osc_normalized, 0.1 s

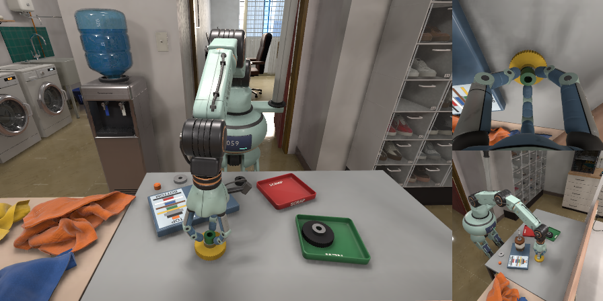R 642 -95 46, 0 0 -100, 98 -22 0, 30, tips 0 -23 146, 20 11 147, -20 11 146. Base. Camera 1043 -61 480, -89 1 -46, 1 100 0

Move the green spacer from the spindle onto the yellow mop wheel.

[0.000, 0.000, 0.039, 0.000, 0.000, 0.000, 0.40, 0.000, 0.000, 0.000, 0.000, 0.000, 0.000, 0.000, 0.000, 0.000, 0.000, 0.000, 0.000]
